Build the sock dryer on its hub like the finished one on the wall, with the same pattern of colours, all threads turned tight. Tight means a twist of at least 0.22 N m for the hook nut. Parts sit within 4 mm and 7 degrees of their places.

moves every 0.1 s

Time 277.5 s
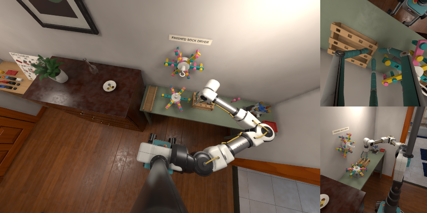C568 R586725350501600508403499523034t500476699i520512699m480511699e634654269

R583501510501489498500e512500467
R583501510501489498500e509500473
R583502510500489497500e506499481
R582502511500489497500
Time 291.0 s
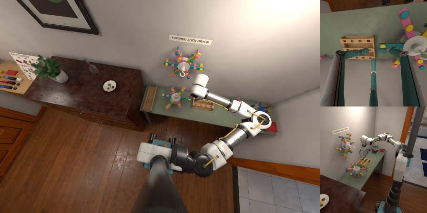C568 R576710354519598511431506572033t500477699i520511700m480511700e626644284

R582504500504513500500
R583503500505513500500e525508449
R583503500505513499500e520507454
R583503500505513500500e517507456
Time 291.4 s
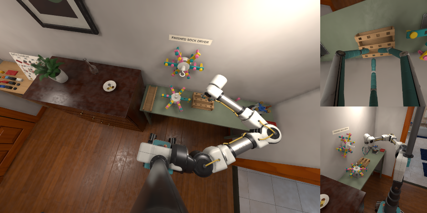C568 R604712354520597513443501582033t500477699i519511700m480511700e635647267

R582503500505513500500e513506462
R583503501505513500500
R583503501505513500500
R583503500505513500500
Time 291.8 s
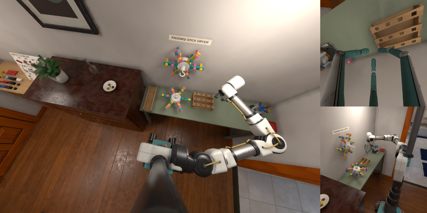C568 R633714354521597515456496590033t500477699i519511700m480511700e638649255

R583504500505513500500
R583503500506513500500
R582504501506513500500e502501494
R582507502506514501500
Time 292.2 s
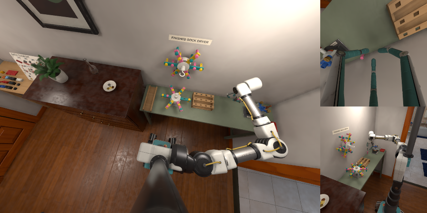C568 R661715355522596517470490595033t500477699i520511700m480511700e639651250

R579515506506516502500
R574526512507518505500
R565537517508520507500
R556544521508521509500
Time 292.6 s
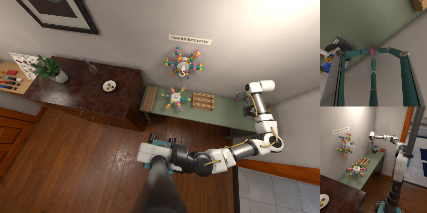C568 R686724358519596519492482598033t500477699i520511700m480511700e637652256

R543544521507518508500
R528540517505513505500
R514530511503507502500
R505516505
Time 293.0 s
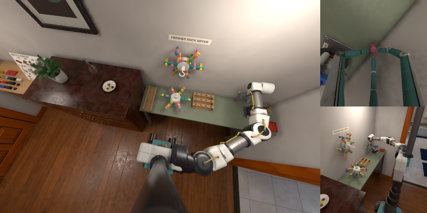C568 R695737363516596522507477597033t500477699i520511700m480511700e632658269

hold
hold
hold
hold
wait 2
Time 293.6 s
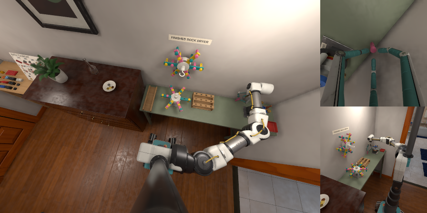C568 R696738364516596522507476597033t500477699i520511700m480511700e632659271

R497497498
hold
hold
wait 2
R499507500
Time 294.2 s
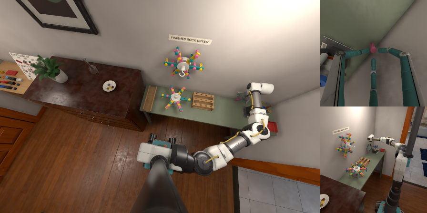C568 R696738364516596522508476597033t500477699i520511700m480511700e632658270

R500515502
R500520503
R500518503t500503500i497499500m503498500
R500513502t500505500i495497500m505497500e489507518
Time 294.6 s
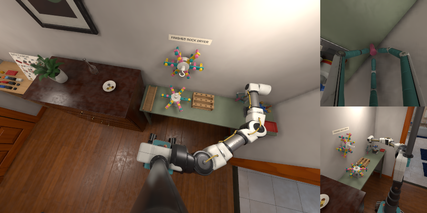C568 R696744365516596522507477597031t500478700i519511700m481511700e630661274

R500508500t500505500m505497500
R499504500t500505500i495497500m505497500
Rt500505500i495497500m505497500
Rt500503499i496498498m505497498
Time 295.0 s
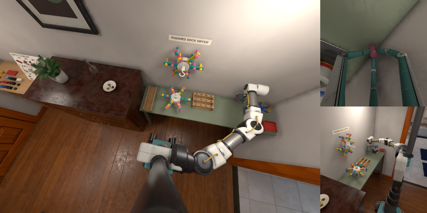C568 R697747367516596522507476597021t500484700i514508700m485509701e629662277

Rt500509496i487492494m515492493
Rt500516493i478487490m523487489
Rt500519493i475486489m525486489
Rt500517494
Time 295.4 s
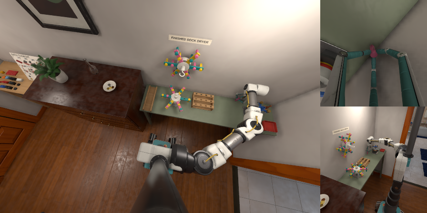C568 R697747366516596522507476597017t500486698i514507699m487508699e629662277

hold
hold
R488488496501496501500
R476478494501491501500
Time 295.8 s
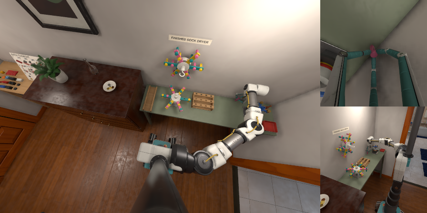C568 R696746366515596523506476597017t500486698i514507699m487508699e629662276

R457469491502481502500
R441466491503473502500
R430467491504467502500
R424467491505464501500e513488454
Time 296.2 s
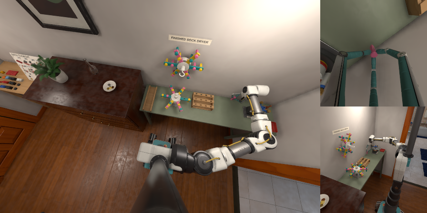C568 R677736364506595529477473593017t500486698i514507699m487508699e636658259

R422467491505464501500
R421468491505466500500
R420471492502468499500
R419473493500471499500
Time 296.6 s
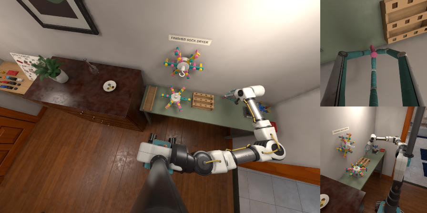C568 R650726363495594534443470576017t500486698i514507699m487508699e639655247

R418474493496474498500i475487489
R418476492493477498500e498493514
R418477492490478497500e496491523
R418479492488480497500e494490531
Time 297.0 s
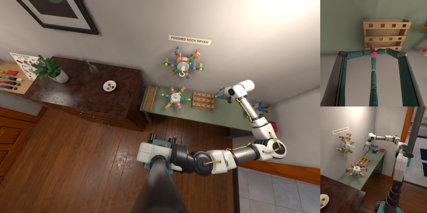C568 R622719360490596525423477560017t500486698i513508699m487508699e639653249

R418480492488480498500e491491538
R418481493488480499500e489490540
R417483494491479500500e487492541
R416486496494478501500e486493539
